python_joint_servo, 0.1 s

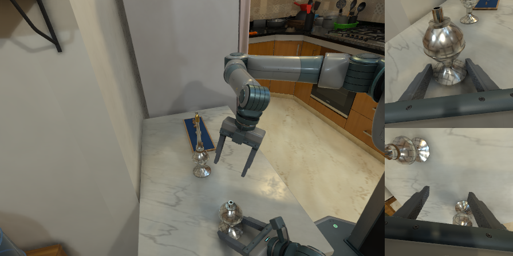R joints 90 52 -88 126 76 -92 32, 555 -258 146, 25 -7 -97, -63 74 -22, 91. L joints 35 17 -49 98 -120 49 -24, 620 -128 17, 29 -84 -46, -95 -32 0, 78. Torso joints 653. Base. Camera 823 232 667, -24 -81 -54, -94 34 -9
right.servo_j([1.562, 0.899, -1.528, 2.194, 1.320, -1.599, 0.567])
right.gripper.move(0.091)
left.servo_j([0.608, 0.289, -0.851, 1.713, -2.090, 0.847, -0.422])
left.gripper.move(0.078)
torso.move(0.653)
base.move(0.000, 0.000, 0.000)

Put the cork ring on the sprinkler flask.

right.servo_j([1.564, 1.084, -1.567, 2.320, 1.226, -1.529, 0.344])
right.gripper.move(0.088)
left.servo_j([0.608, 0.288, -0.851, 1.712, -2.094, 0.847, -0.421])
left.gripper.move(0.068)
